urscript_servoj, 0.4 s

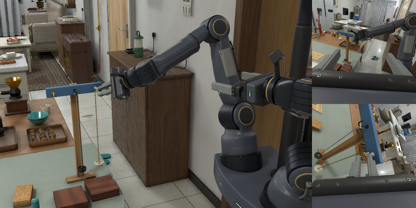R joints -8 11 -5 106 84 -49 38, 549 -385 393, 66 -61 -45, -3 -61 79, 14. L joints -29 -36 -17 123 52 57 104, 267 107 550, 35 -93 -7, -93 -36 6, 110. Torso joints 534. Camera 739 951 832, -28 -90 -35, -96 29 0
servoj([-0.1330, 0.1888, -0.0867, 1.8469, 1.4648, -0.8566, 0.6590]) # right
rq_move(223) # right
servoj([-0.4980, -0.6301, -0.2951, 2.1465, 0.8990, 0.9993, 1.8138]) # left
rq_move(0) # left
set_torso([0.534])

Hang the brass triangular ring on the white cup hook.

servoj([-0.1477, 0.2149, -0.0986, 1.8662, 1.3645, -0.9148, 0.5318]) # right
rq_move(229) # right
